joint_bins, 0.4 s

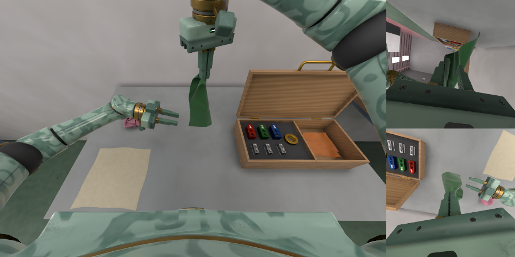R joints 105 13 -75 86 152 -138 -77, 450 -30 393, 0 -1 -100, -43 90 -1, 2. L joints 53 44 -66 88 -58 62 -105, 460 74 187, -6 -97 -25, 100 -6 0, 31. Torso joints 387. Base. Head 0 54. Camera 122 0 593, 58 0 -81, 0 -100 0

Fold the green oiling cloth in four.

128 128 128 128 128 128 128 0 149 100 117 92 118 172 103 56 128 128 128 128 128 128
